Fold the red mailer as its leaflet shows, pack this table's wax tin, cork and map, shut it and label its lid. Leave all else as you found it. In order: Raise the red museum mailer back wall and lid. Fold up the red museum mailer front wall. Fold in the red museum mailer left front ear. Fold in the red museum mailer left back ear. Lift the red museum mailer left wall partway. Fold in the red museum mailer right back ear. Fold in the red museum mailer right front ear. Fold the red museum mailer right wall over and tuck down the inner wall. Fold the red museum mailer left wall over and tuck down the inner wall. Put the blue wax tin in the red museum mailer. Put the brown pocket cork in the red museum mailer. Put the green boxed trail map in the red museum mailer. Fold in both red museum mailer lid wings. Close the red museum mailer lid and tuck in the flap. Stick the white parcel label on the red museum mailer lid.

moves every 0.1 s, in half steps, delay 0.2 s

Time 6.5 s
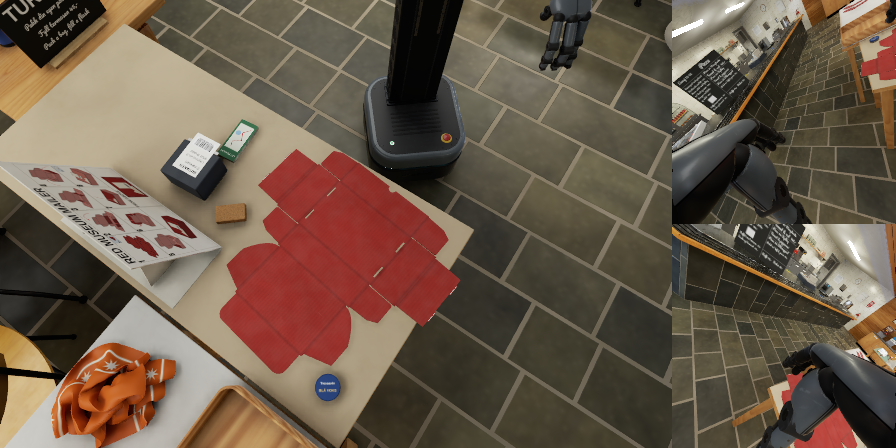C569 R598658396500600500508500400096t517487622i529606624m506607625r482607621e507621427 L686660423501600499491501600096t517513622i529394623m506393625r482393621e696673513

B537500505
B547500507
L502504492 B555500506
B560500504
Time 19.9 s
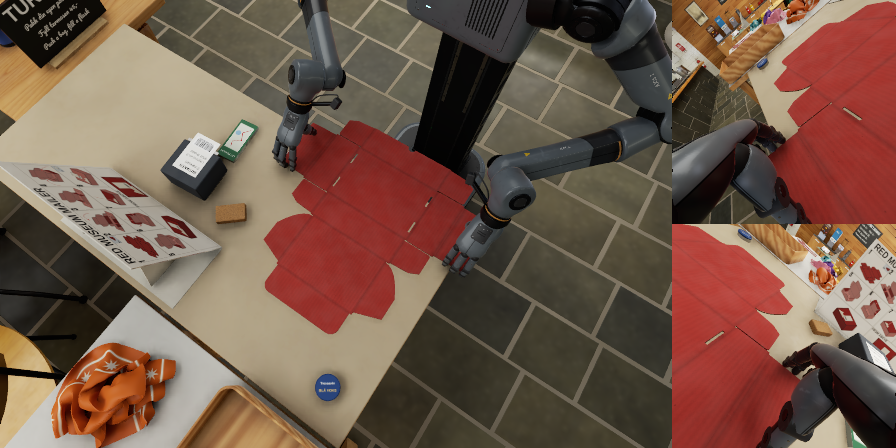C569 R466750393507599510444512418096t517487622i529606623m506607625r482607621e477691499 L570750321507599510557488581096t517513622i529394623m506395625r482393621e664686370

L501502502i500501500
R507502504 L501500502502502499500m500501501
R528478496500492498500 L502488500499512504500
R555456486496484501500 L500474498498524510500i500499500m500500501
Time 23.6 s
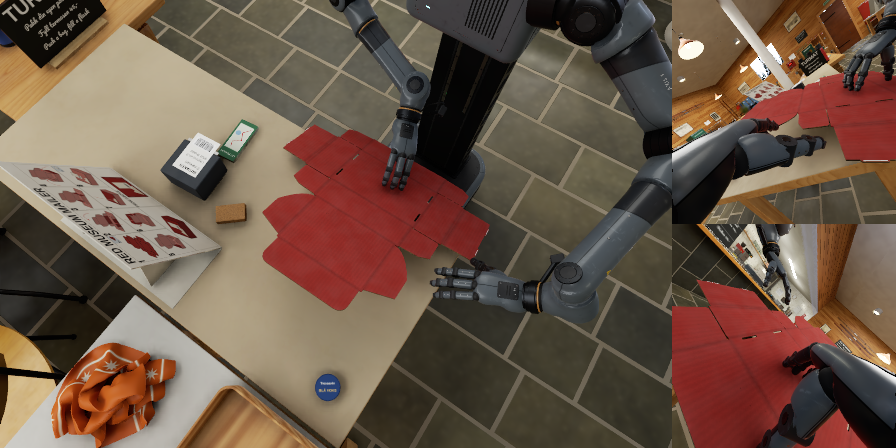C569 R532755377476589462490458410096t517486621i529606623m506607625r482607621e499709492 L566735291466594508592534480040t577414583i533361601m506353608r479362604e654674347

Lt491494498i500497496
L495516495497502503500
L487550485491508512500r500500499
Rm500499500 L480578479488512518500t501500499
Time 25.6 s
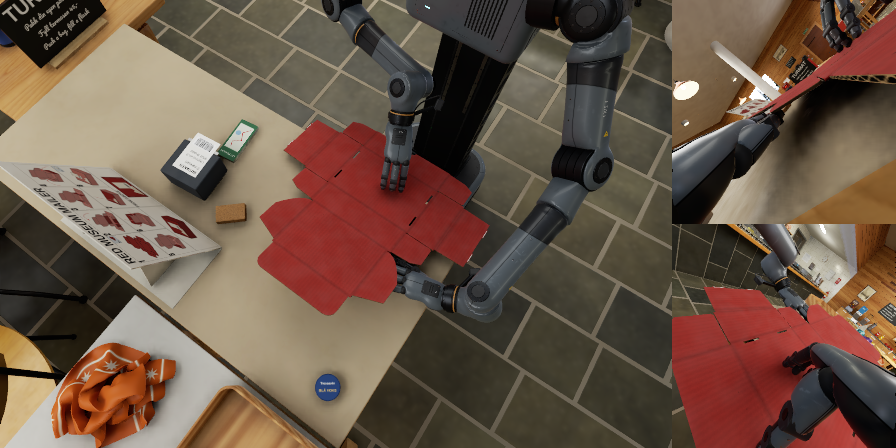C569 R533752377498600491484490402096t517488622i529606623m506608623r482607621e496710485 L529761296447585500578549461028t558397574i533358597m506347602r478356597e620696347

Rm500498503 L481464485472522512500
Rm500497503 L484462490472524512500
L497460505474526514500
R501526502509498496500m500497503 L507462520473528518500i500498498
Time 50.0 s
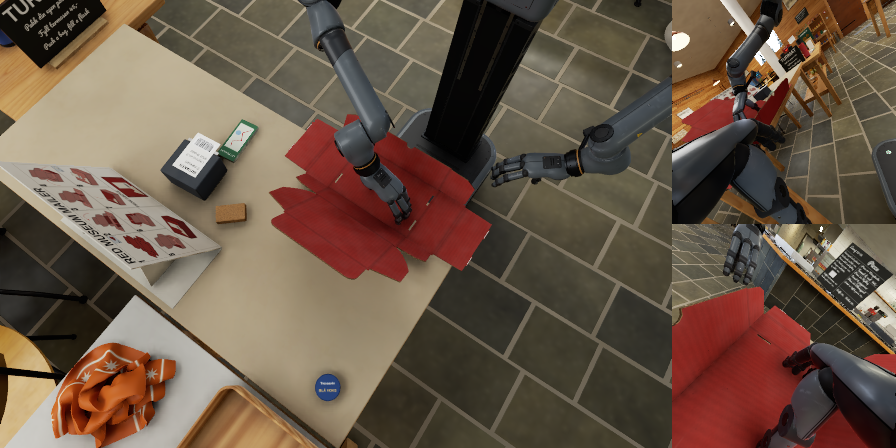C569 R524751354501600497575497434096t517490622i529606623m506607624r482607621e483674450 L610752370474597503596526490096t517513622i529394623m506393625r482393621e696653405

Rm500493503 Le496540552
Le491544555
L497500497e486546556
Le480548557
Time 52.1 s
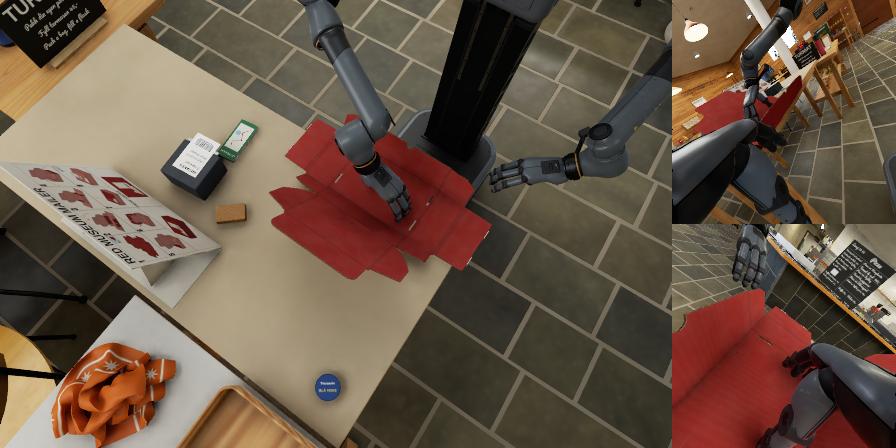C569 R523748356500600500576500434087t517498624i529602625m506600625r482603621e481672451 L604750363469594510594530516083t517506623i528409625m506403625r483403621e690673423

R468498521i500495500m500496500r500495500 L468490463529454509500m500505500r500505500
R469500519t500505501i500497501m500499500r500498500 L469492466529454509500t500497498m500504500r500504500
R471500520t500516500i499491501m500495500r500499500 L469492466529454509500t500501500i500503500m500502500
R468500521t500502500i500499500m500499500 L470494472529454507500t500490501i499508500m500506500
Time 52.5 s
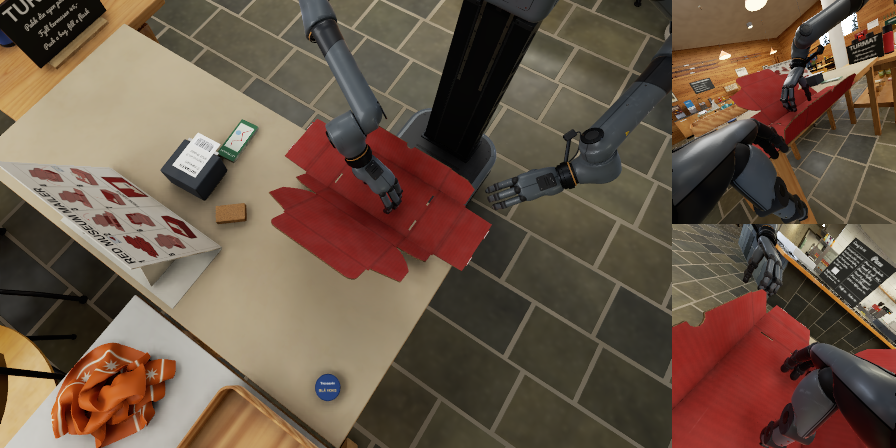C569 R517748360500600500575500434077t517501624i528595625m506595625r483594621e478671456 L597747356459589518582528549068t517497624i527413625m506411625r484412621e687677422

R468500521t500506500i500496500m500498500 L471494476529454509500t500499500i500501500m500500499
R468500521t500490499i500503499m500501500 L470498487529454509500t500490500i500503500m500502500e453548550
R473502520 L470502497531454509500t500501499i500495500m500498500
R483516512 L469506509531452509500
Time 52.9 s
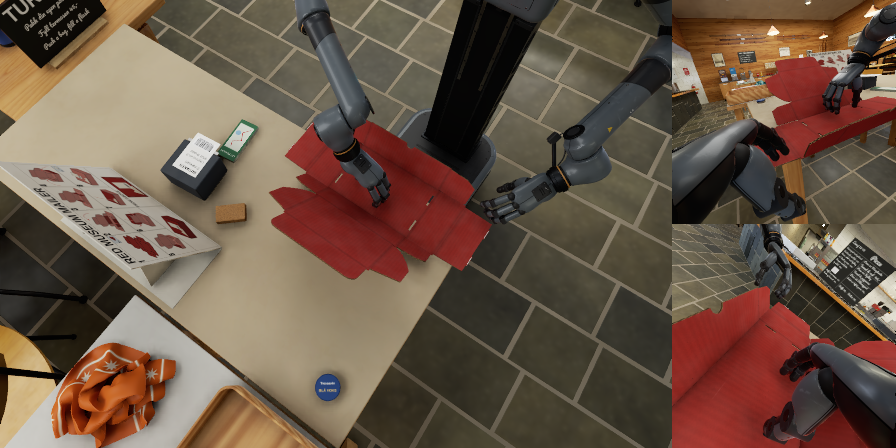C569 R510748364500600500575500434066t517509624i527590625m506592625r483593621e475669461 L591746350446582520559519579059t517492624i527418625m506415624r484414621e681684428

R493528504 L469510519527456507500m500499500
R500530500e508508492 L463508524519470505500i500499500
R502524500e506504493 L456502520510484502500e446518538
R500524502 L452496505504494501500e470516507
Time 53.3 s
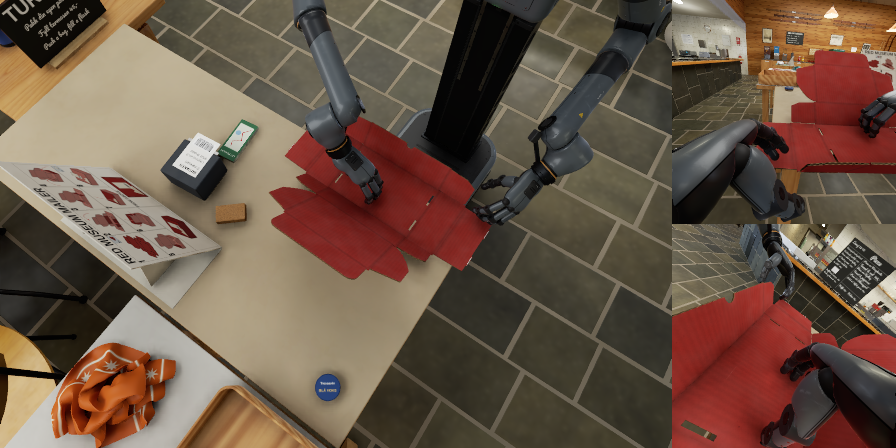C569 R507751366500600500576500434074t517501623i528592625m506592624r483593621e476670462 L584747353435574518529502596062t517492624i527414625m506414625r484414621e664693444

Rm500503501 L449490490r500499500e486516480
L456486469501502502500e503516451
L464482452502506507500e510518434
Rm500504502 L465480450502510507500
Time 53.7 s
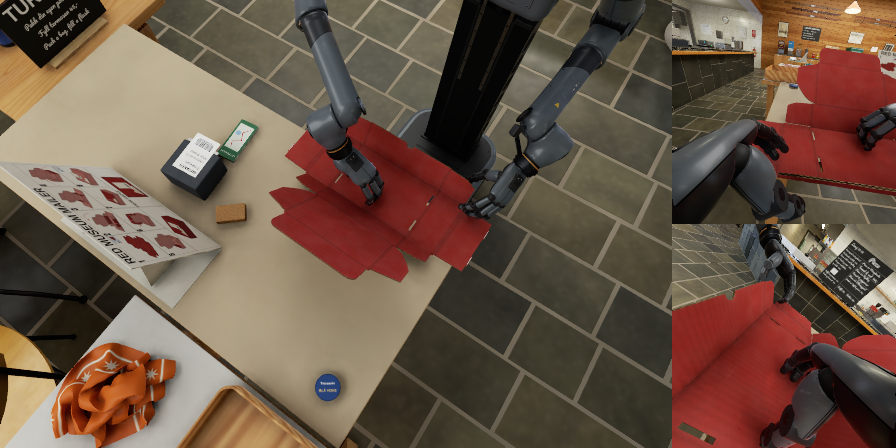C569 R508751366500600499576499435075t517500623i528592625m506590624r483593621e476670461 L573745353434573517525500597062t517492623i527414625m506414625r484414621e660696441

Rt500501501m500505502 L456480459500512502500
L447482473500514500500
Rt500502501i500501501m500507502 L440482485500514500500
Ri500501500 L440488500500514500500
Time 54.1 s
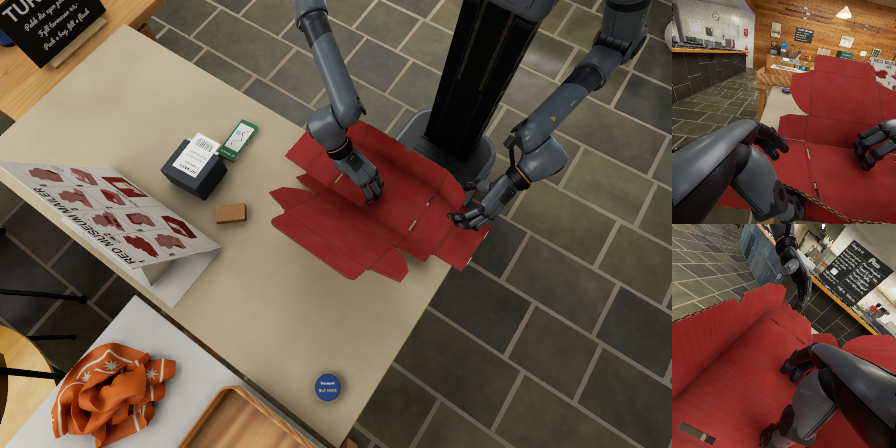C569 R508751366500600498576499434075t517500624i528592625m506590624r483593621e476670461 L564740344433571523533500594064t516494623i527414625m506414625r484414621e659700427

Rt500502500m500508502 L442494511500514498500t502498501
Rm500508502 L447502522500514498500t502498501
Rt500502500m500509502 L453508532499512498500
L457514541492512484500t502498500
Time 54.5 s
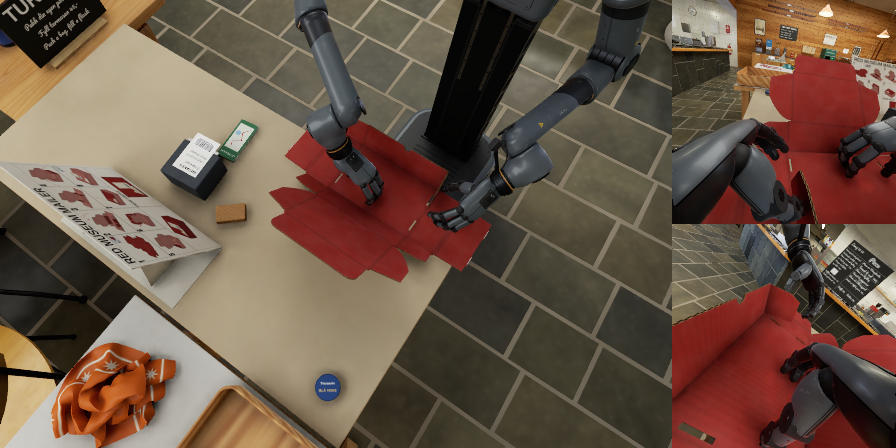C569 R508751366500600498576499435075t517500624i528593625m506590624r483593621e476670461 L553738346436571530542500591063t516493624i527414625m506414625r484414621e654703420

Rm500509502 L461518544485512470500
Rm500510502 L469518542481510467500
L481518537482510471500t500501500
Rm500510501 L492514525490506481500
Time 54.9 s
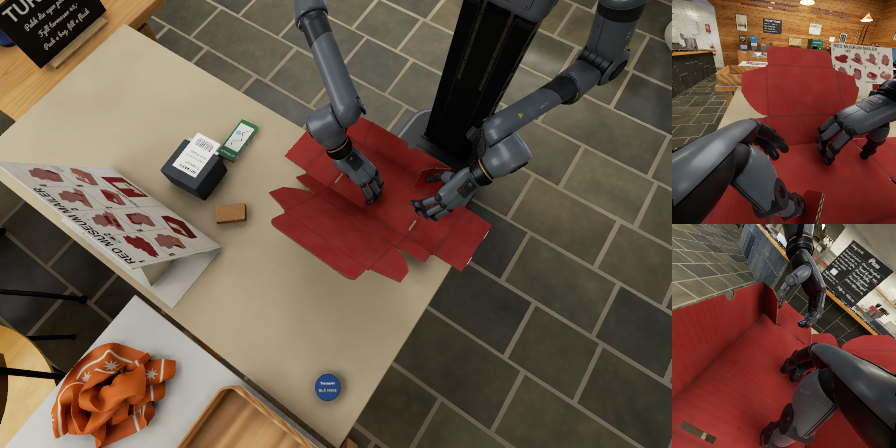C569 R507751366500600498576499435075t517501624i528593625m506591624r483593621e476670462 L545741356450582529550500586060t518490624i527414625m506414625r484414621e648705423

Rt500501500m500510501 L498510510496502491500t500502500
Lt499503499
Rm500511501 L499504498
hold
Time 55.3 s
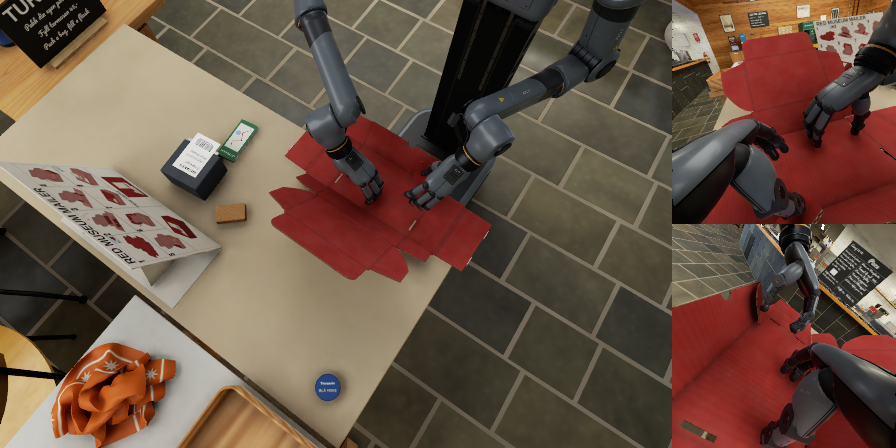C569 R507751366500600498576499435074t517501624i528593625m506591625r483593621e476670462 L544744361461589524553500585061t518491624i527414625m506414625r484414621e646705425

Lt499502500
Rt500500499m500512501
hold
hold
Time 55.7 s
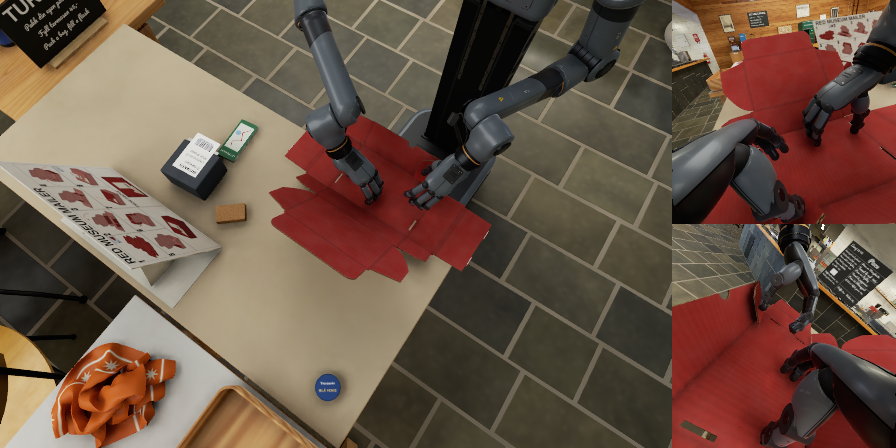C569 R507751366500600498576499435074t517502624i528593625m506592625r483593621e476670462 L544744361461589524553500585062t517493623i527414625m506414625r484414621e646705425

L499504494
Rt500500501
Rm500512501
hold
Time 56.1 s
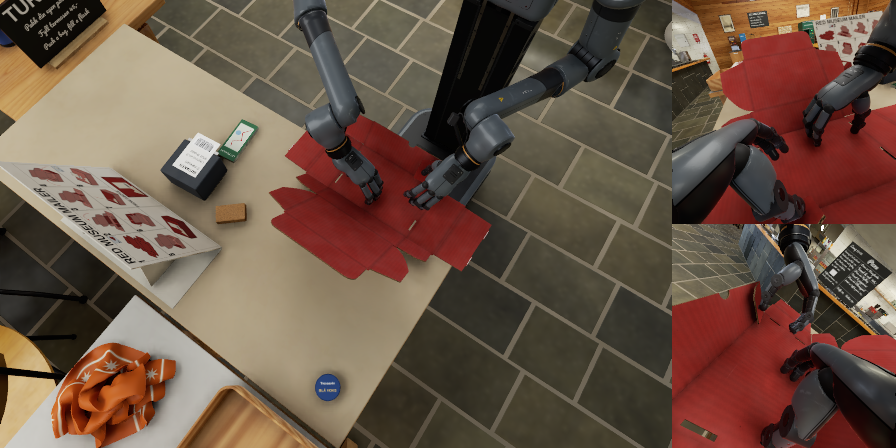C569 R507751366501600498576498435075t517501623i528593625m506592625r483593621e476670462 L545744360461589524553500585063t517493623i527414625m506414625r484414621e646705425

Rm500513500
Rt500499500 L506488475
L522462435
L539460415509500496500
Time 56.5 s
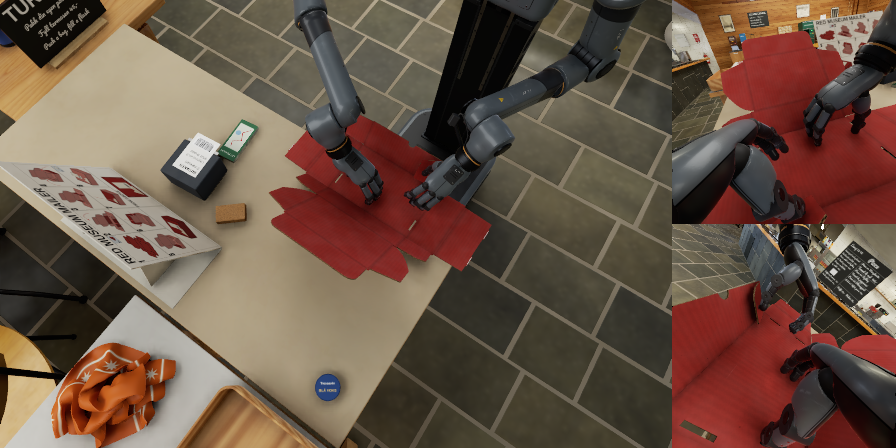C569 R507751366500600498575499434076t517502624i528593625m506594624r483593621e476670461 L545744360461589524553500585063t517493623i527414625m506414625r484414621e647705424

Rm500509501 L550480421524496493500t500500501
Rm500508501 L555498433535492492500t500499500
Rt499499500m500508501 L558502438537490490500
L557500435530496487500
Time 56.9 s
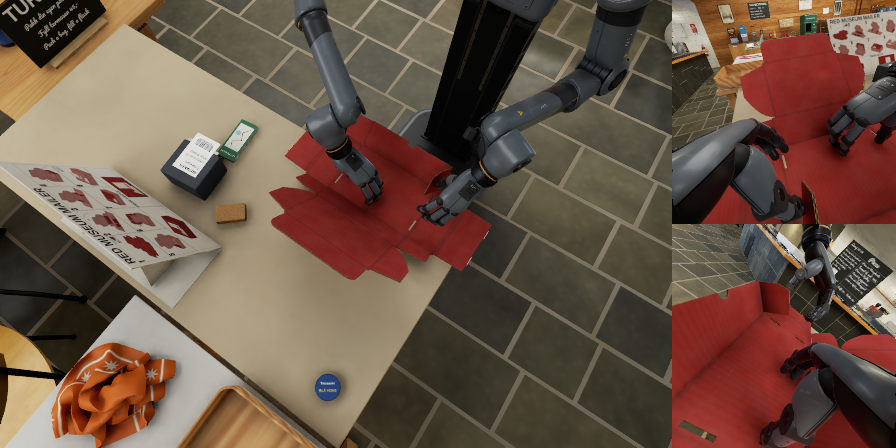C569 R507751366500600498575499434077t517501624i528593625m506595624r483593621e476670462 L554737345463587533551489585063t517494624i527414625m506414625r484414621e649704409

Rm500507501 L554498429516510483500
L542500422505518481500
Rt499499500m500506501 L524504417501520478500
L500508416506518485500
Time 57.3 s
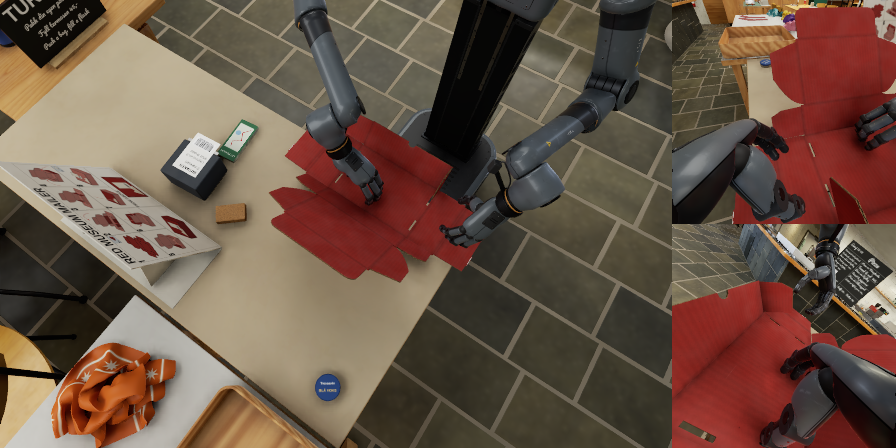C569 R507751366500600498575499434077t517501624i528593625m506595624r483593621e476670461 L567736331473583549550469581062t517492623i527414625m506414625r484414621e650700393

L475514418513510499500
Rm500506501 L457520422516504510500
L452524425519500515500
Rm500505502 L445526446521500517500
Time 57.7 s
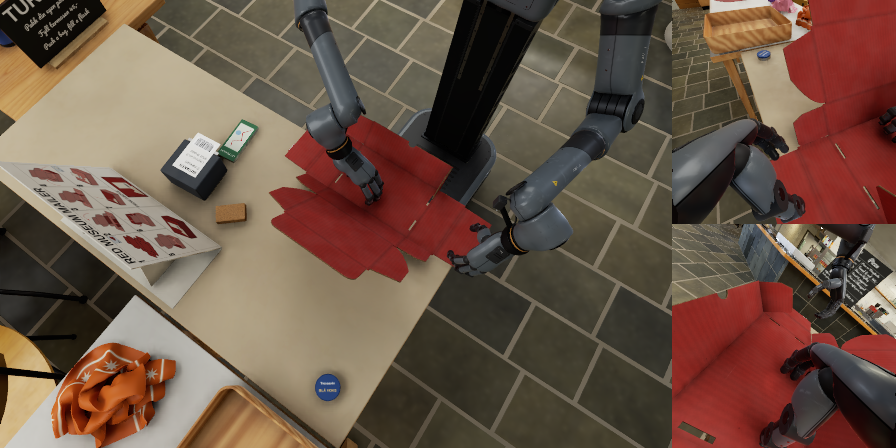C569 R507751366500600498575499434077t517500624i528593625m506594624r483593621e476670462 L566738315483581557557461572062t517492623i527414625m506414625r484414621e638694375

L435530480520500519500
Rm500505502 L431526514517498514500
L436516542508498508500
Rm500505501 L463506553503498505500
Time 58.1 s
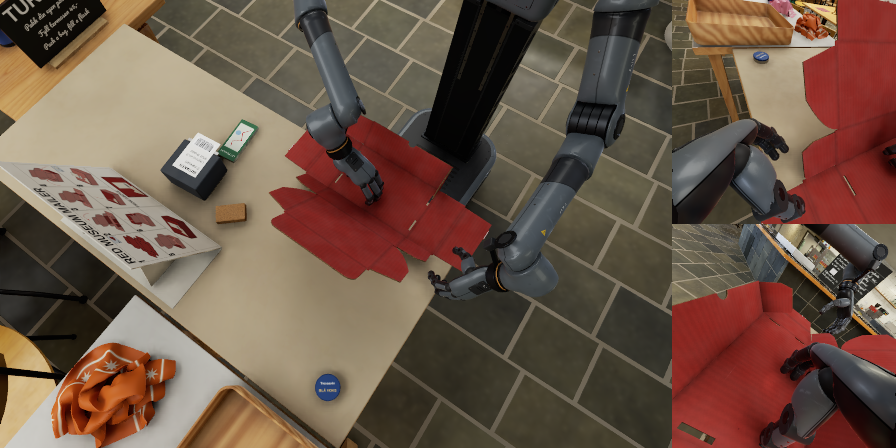C569 R508751366500600498575498434077t517500624i528593625m506594625r483593621e476670462 L551742308473566570563458565062t517492623i527414625m506414625r484414621e623689368

Rt499501500 L509500549505496503500
Rm500504501 L533494543505496503500
L531488542
L516484545
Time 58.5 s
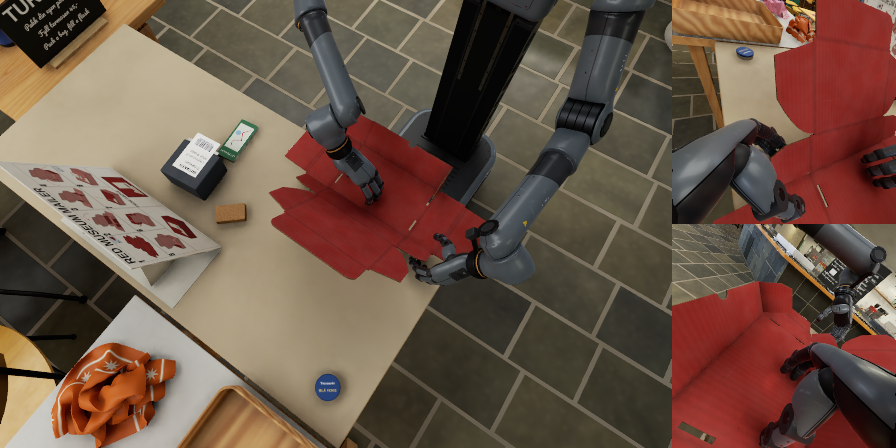C569 R507751366500600498575498434077t517500624i528593625m506594625r483593621e476670461 L549742318470564571563458565063t517492623i527413625m506414625r484414621e629696376

Rm500504501 L501482548i500502500
Rt498502500 L486482550497500505500
Rm500503501 L474486549488500514500i500502500
R497524503504500501500m500503502 L463494544479504511500i500502500
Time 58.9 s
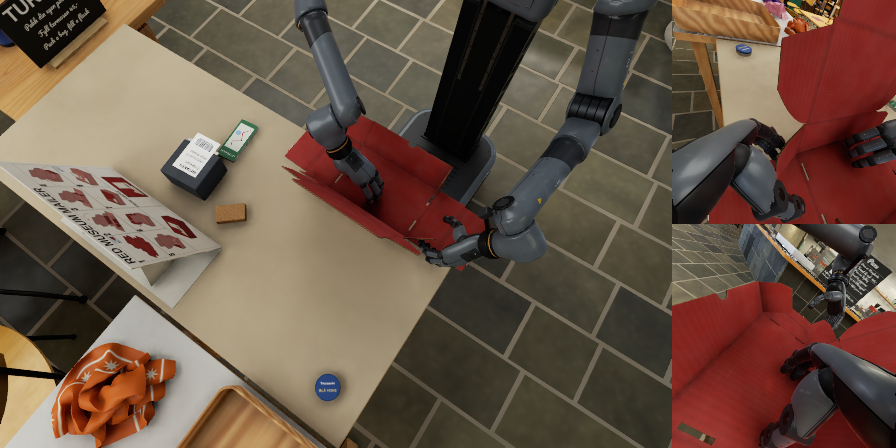C569 R508751366500600498575498434077t517500624i528593625m506594624r483593621e476670461 L552738328468564570563459566063t517492623i527413625m506414625r484414621e636700385

L452502538468508503500
L442510529459512492500i500502500
Rt499503500 L440520518451512482500
L444524509448510477500
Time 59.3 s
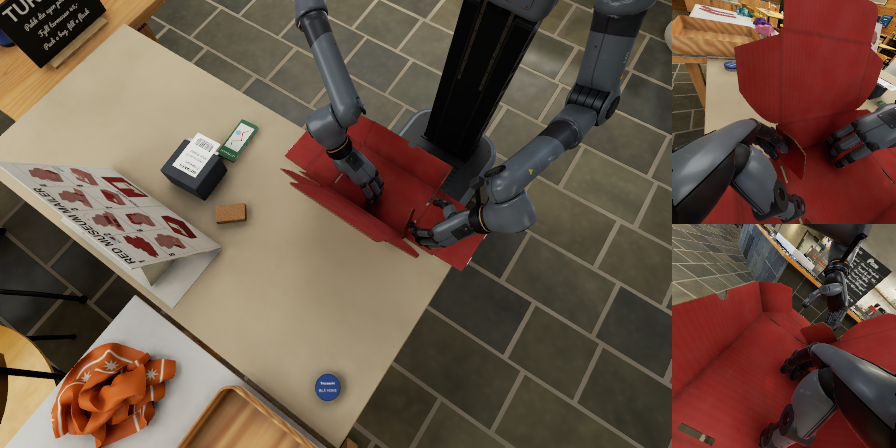C569 R508751366500600498575498434077t517500623i528593625m506594625r483593621e476670462 L544737338468575558567475570062t517492623i527415625m506414625r484414621e636703392

Rm500502501 L452526503448508475500i500499500
L463522499458506478500i500498500
L478516497475504486500
Rt499503501m500501501 L491512496489502493500i500498500
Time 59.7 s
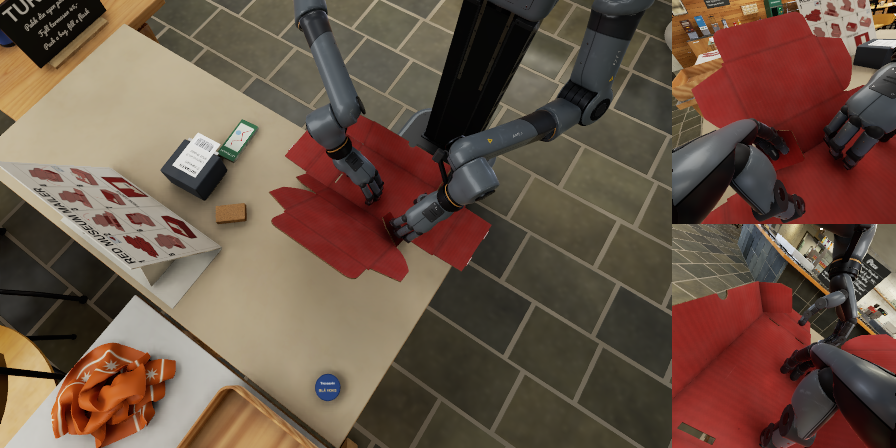C569 R507751366501600498575498434077t517500623i528593625m506594625r483593621e476670462 L534742339485595527569490572061t517492623i527416625m506414625r484414621e631703392

Li500498500
L520488486512500503500i500498500
Rm500501501 L560456473533500508500
Rt498504500 L586444461543504510500
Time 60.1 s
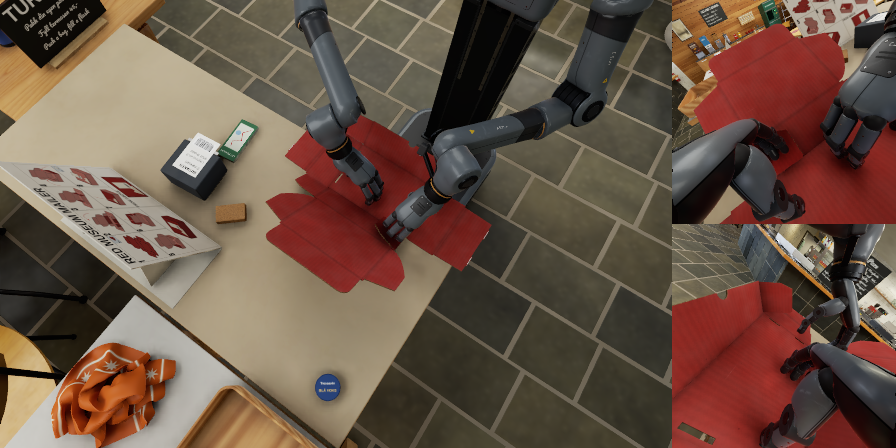C569 R508751366500600498575499434077t517500624i528593625m506594624r483593621e476670461 L533743339490597520570493571062t517492623i527415625m506414625r484414621e632703392

Rm500500501 L590460452535508506500
Rm500500502 L587476447526508504500e529480472
Rm500500502 L582482448522508503500i500501500
L563488460518506502500
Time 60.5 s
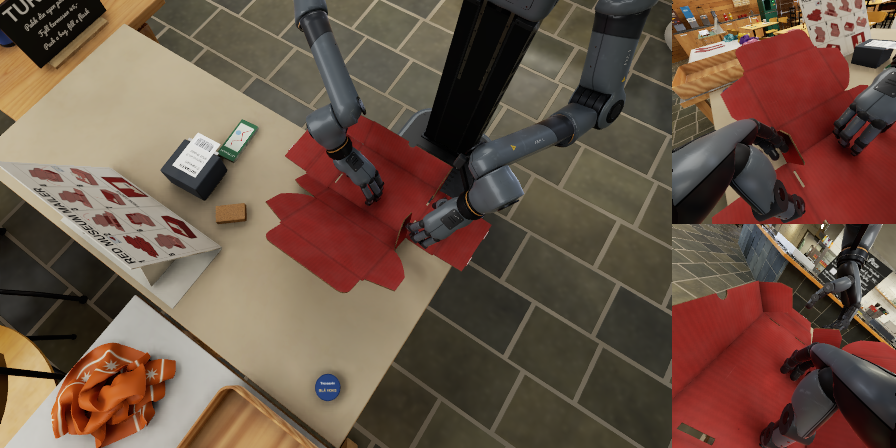C569 R508751366500600498575499434077t517500623i528593625m506594624r483593621e476670461 L552733330485588546573479565062t517492623i527413625m506414625r484414621e640699386

Rm500499502 L530494478
hold
L497504497
Rt499505500
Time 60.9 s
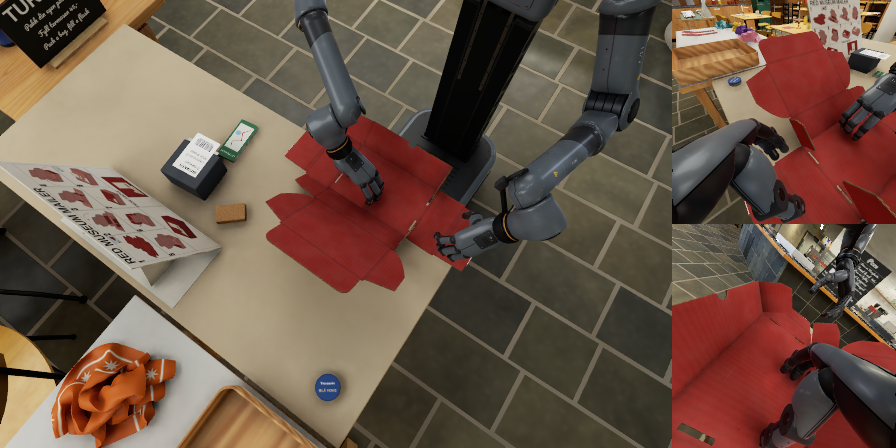C569 R508751366500600498575498434077t516500623i528593625m506593625r483593621e476670462 L561730326485584553575475561062t517492623i527414625m506414625r484414621e643697383

L522506495502490507500
Rt500505501m500499501 L563512495503474521500
Rt500504501 L595516498505462530500
L603514498506458534500
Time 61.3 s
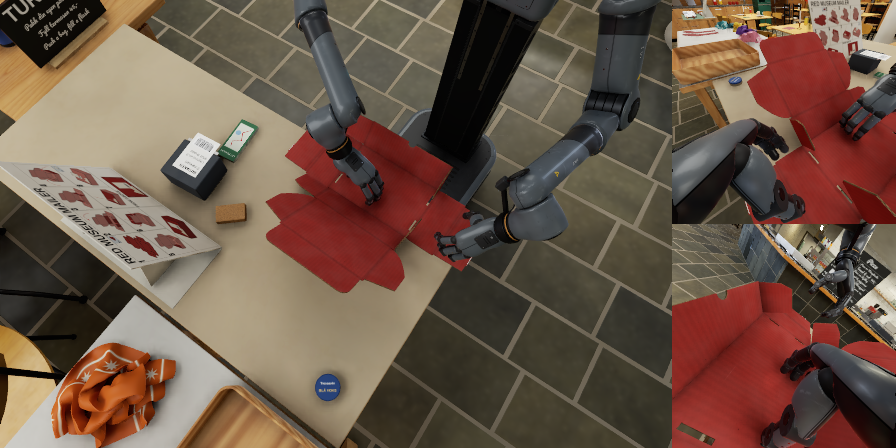C569 R508751366501600498575498434076t516501623i528593625m506593625r483593621e476670462 L567731325475582552571479567062t517492623i527414625m506414625r484414621e648698389

L600516504504458534500
L596518511504458534500
L590522530506458534500e508506621
Rt501504500 L580526554506458534500e499498633
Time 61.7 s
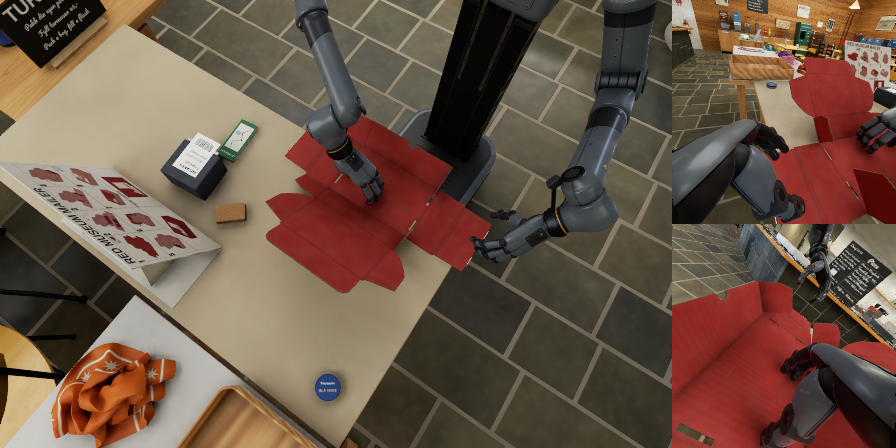C569 R508751366500600498575498434076t516501624i528593625m506593625r483593621e476670461 L588734327441570540551493586062t517492623i527414625m506414625r484414621e657701413

L567536565505460532500e511480626
L554550565503464530500e525466601
L536570546503474521500e526470554
L516592520504488509500e510494502
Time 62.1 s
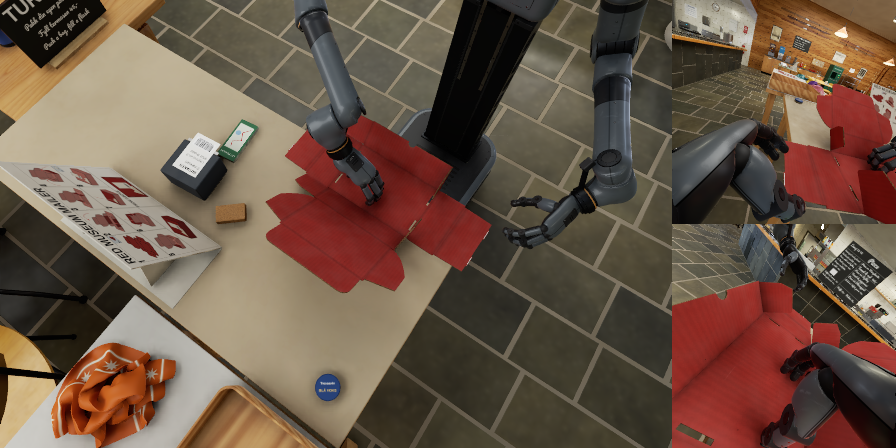C569 R508751366500600498576498434076t516501623i528593625m506593625r483593621e476670461 L603740339416551521524500597062t517492623i527414625m506414625r484414621e660697439

Rm500498501 L488600505e503508470
L466592504e489516469
Rt501504501 L441566513e487512478
R497524505 L416532523e493504494
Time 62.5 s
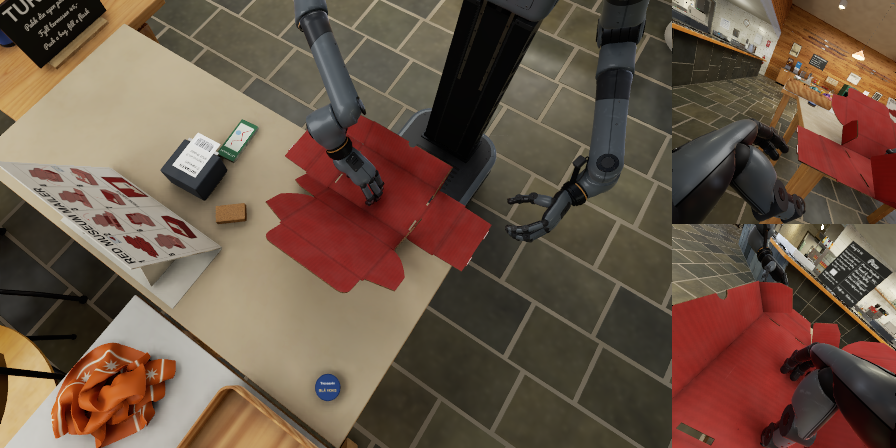C569 R508751366500600498576498435076t516501623i528593625m506593624r483593621e476670461 L603757342413546517519500598062t517492623i527414625m506414625r484414621e660698436

L425492523e504496507
Rt502504501 L456456512500502498500
L484430500500512500500
L490416491500526500500
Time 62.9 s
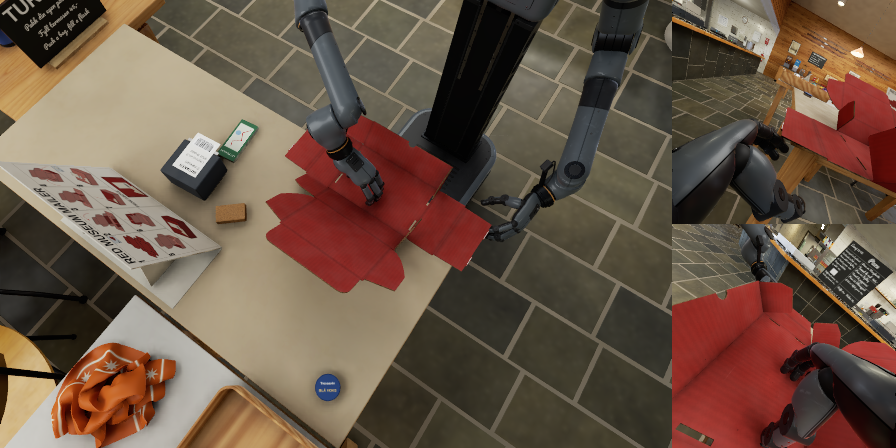C569 R508751366500600498576499435076t516501624i528593625m506593624r483593621e476670461 L589761347413547517519500598062t517492623i527414625m506414625r484414621e661697437

L480416487500532500500
L464422487500532500500
L449432490500528500500i500499500
L438440493500526500500
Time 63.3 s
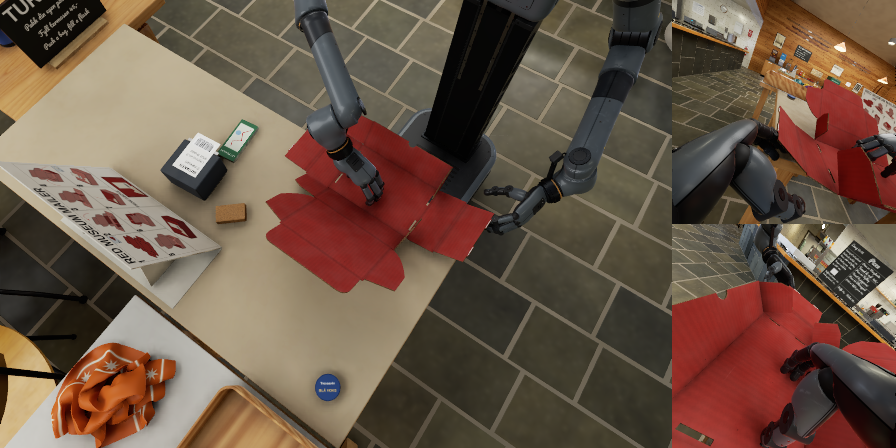C569 R508751366500600498576499435076t516501624i528593625m506593624r483593621e476670461 L585741346419547535539500592062t517492623i527415625m506414625r484414621e669694429

Rt502504500 L431450498500522500500
L425460503500518500500
Rm500499502 L422470510498514500500
L422478516497512495500i500498500
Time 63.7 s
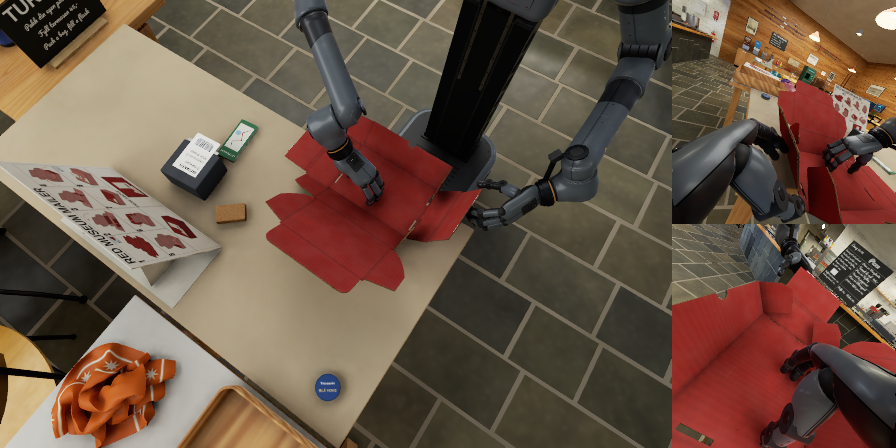C569 R508751366500600498576499435076t517500624i528593625m506593624r483593621e476670461 L571730347426547548554500584062t517492623i527415625m506414625r484414621e668695418

L425488523488508483500e471518485
L425496531475504465500e466522498
L427504538468500455500e455524506
L431512541463500450500e442528509
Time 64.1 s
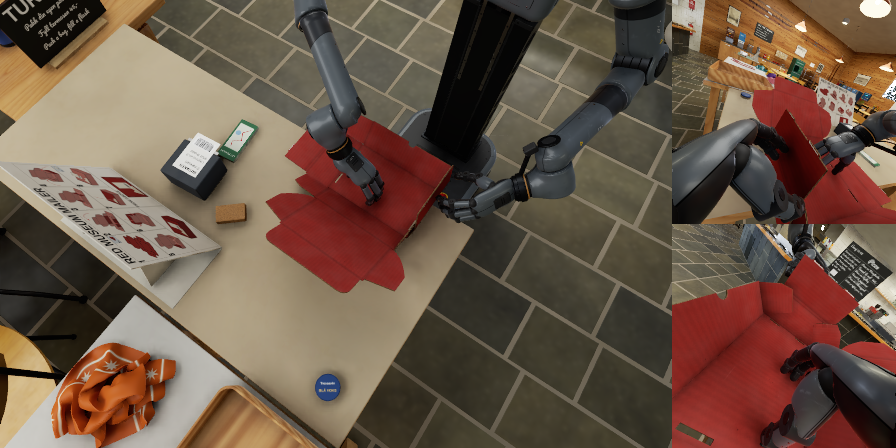C569 R508751366500600498576498435076t517500623i528593625m506593625r483593621e476670461 L555727352437561547559500580062t517492623i527414625m506414625r484414621e662699414

L440518535466500455500
Rm500499501 L459516523476500470500
L479512511490500483500
hold
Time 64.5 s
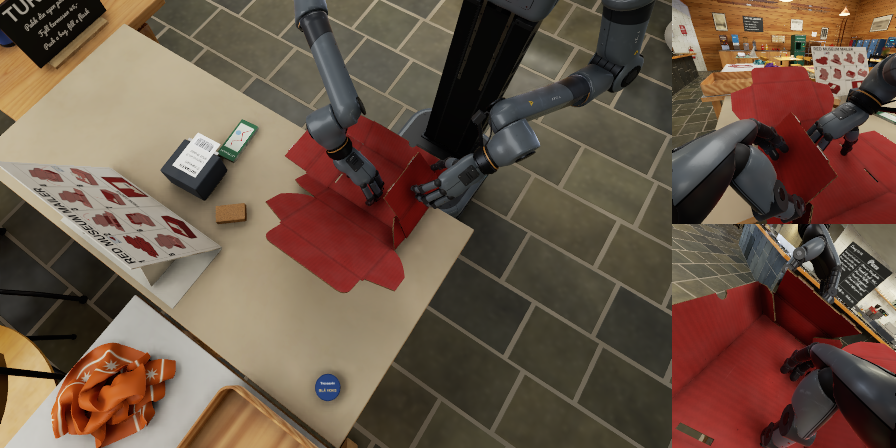C569 R508751366500600498576498435076t517501623i528593625m506593625r483593621e476670461 L545730359459586529559501581062t517492623i527414625m506414625r484414621e652704415

Rt503504501 L503506495503502503500
L523502481516502518500
L539496468525500531500
L546492464528500536500i500501500
